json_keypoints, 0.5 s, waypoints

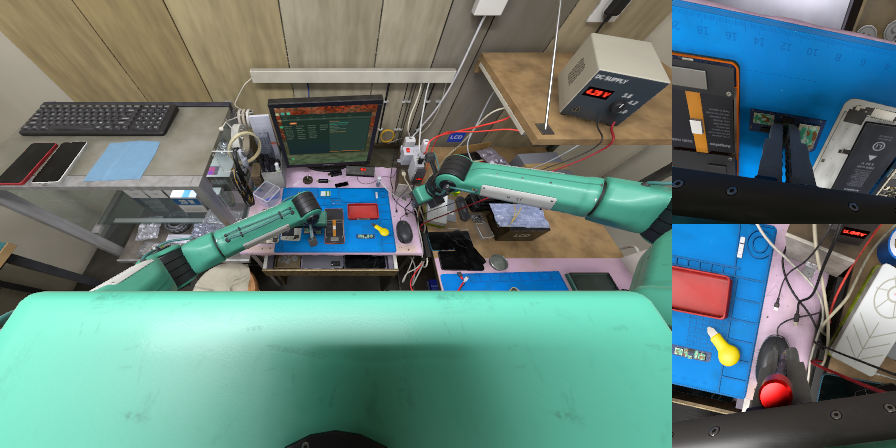R 559 -277 137, 24 10 -97, 37 -93 0, 6. L 529 87 18, 20 1 -98, 0 100 1, 4. Base. Head 0 60. Camera 121 -1 765, 50 0 -87, 0 -100 0
{"right": {"points": [530.7, -288.3, 253.4, 554.6, -264.7, 137.5, 564.2, -288.9, 137.5]}, "left": {"points": [505.9, 85.8, 136.1, 529.3, 99.6, 18.6, 529.4, 75.2, 18.3]}, "base": [0.0, 0.0, 0.000], "head": [-0.001, 1.049]}

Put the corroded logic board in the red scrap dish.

{"right": {"points": [530.6, -288.4, 253.7, 555.7, -267.6, 137.8, 563.1, -286.2, 137.8]}, "left": {"points": [532.4, 29.7, 162.5, 555.4, 45.6, 44.9, 555.9, 16.6, 44.7]}, "base": [0.0, -0.1, 0.000]}
